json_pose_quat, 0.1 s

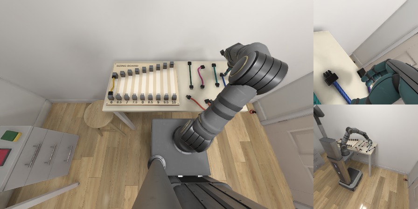R 456 -316 874, 0 0 -100, 11 -99 0, 36, tips 13 15 105, 17 63 105, 3 64 105. Base. Head 0 66. Camera -1 158 1415, 41 0 -91, 0 -100 0
{"arm": {"position": [0.456, -0.316, 0.874], "rotation": [0.002, -0.998, -0.056, -0.002], "gripper": 0.036, "thumb": [0.013, 0.015, 0.105], "index": [0.017, 0.063, 0.105], "middle": [0.003, 0.064, 0.105]}, "base": [0.000, 0.000, 0.000], "head": [-0.001, 1.149]}

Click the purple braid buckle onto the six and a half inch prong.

{"arm": {"position": [0.446, -0.379, 0.869], "rotation": [-0.003, -0.999, 0.040, -0.002], "gripper": 0.037, "index": [0.017, 0.064, 0.105]}}
